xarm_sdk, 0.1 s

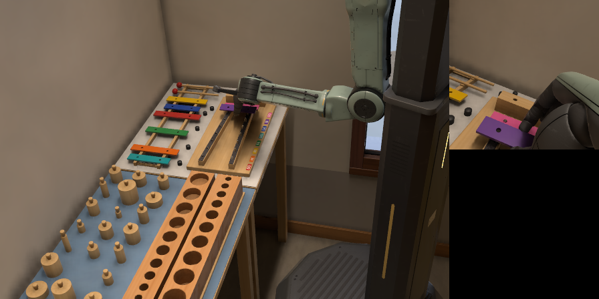R 516 -53 805, 40 -7 -91, 36 -91 23, 11, tips 20 36 148, 20 78 150, 9 54 76, -14 51 67. Base. Camera -510 1148 1814, 54 -59 -60, -77 -63 -8
arm.set_servo_cartesian([515.6, -53.3, 805.4, 166.1, -19.8, 26.3])
arm.set_gripper_position(78)
arm.move_thumb(20.0, 36.4, 148.4)
arm.move_index(20.4, 78.5, 149.6)
arm.move_middle(8.5, 53.7, 75.6)
arm.move_ring(-13.5, 51.3, 67.4)
base.move(0.0, 0.0, 0.0)

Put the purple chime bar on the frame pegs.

arm.set_servo_cartesian([515.7, -53.0, 802.9, 166.5, -20.2, 26.9])
arm.set_gripper_position(0)
arm.move_thumb(20.8, 46.5, 145.7)
arm.move_index(21.5, 68.2, 147.1)
arm.move_middle(8.5, 53.7, 75.5)
arm.move_ring(-13.5, 51.4, 67.3)
base.move(0.1, 0.0, 0.0)
